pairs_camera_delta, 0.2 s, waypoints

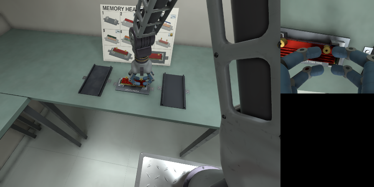R 6 -58 666, 0 59 81, 100 -1 1, 17, tips 19 -17 131, 18 16 130, -18 14 130, -18 -14 130. Camera 546, 0 -59 -81

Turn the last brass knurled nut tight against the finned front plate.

position x=+8 y=-3 z=+2 rotation rx=+0.0 ry=-17.5 rz=-23.8 grip=-1 thumb thumb_x=+0 thumb_y=+1 thumb_z=+0 index index_x=+0 index_y=+0 index_z=+0 middle middle_x=+0 middle_y=+1 middle_z=+1 ring ring_x=+0 ring_y=-1 ring_z=+1
